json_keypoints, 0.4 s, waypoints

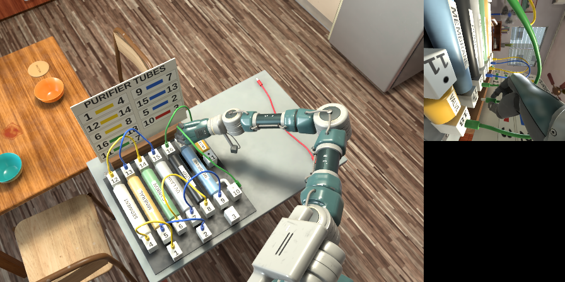R 593 -380 900, 79 -15 -60, 31 94 17, 0, tips 15 37 124, 16 59 125, 7 45 63, -10 42 56, -22 42 51. Base. Camera 131 190 2092, 25 -43 -87, -87 -49 -1
{"arm": {"points": [498.2, -361.9, 971.1, 589.7, -389.4, 897.9, 595.9, -370.7, 901.2], "thumb": [14.9, 37.5, 123.8], "index": [15.7, 59.1, 124.9], "middle": [7.0, 44.6, 62.9], "ring": [-10.4, 42.2, 56.0], "little": [-21.9, 41.7, 51.2]}, "base": [0.0, 0.0, 0.000]}

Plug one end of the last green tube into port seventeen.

{"arm": {"points": [497.4, -361.3, 967.7, 588.1, -389.8, 893.9, 594.2, -371.0, 896.9], "thumb": [18.0, 60.4, 113.8], "index": [20.7, 35.8, 114.8], "middle": [6.9, 44.6, 62.9], "ring": [-10.6, 42.5, 55.8], "little": [-21.5, 41.7, 51.2]}}
